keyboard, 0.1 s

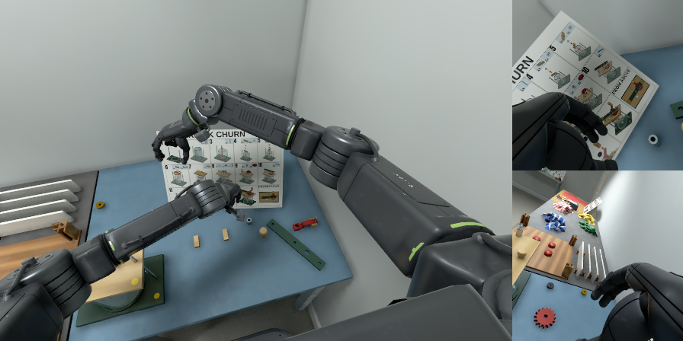R -216 475 412, -18 96 -20, -98 -16 12, 46, tips 13 10 104, 20 68 105, 5 69 105, -9 34 55, -18 33 50. L -69 635 366, -1 100 -1, -31 -1 -95, 27, tips 12 -19 105, 20 -59 105, 5 -59 105, -8 -34 55, -18 -33 49. Base. Camera 808, 0 79 62, 100 0 0

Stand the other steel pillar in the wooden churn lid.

R> x1 L> d10 f8 w5 e2
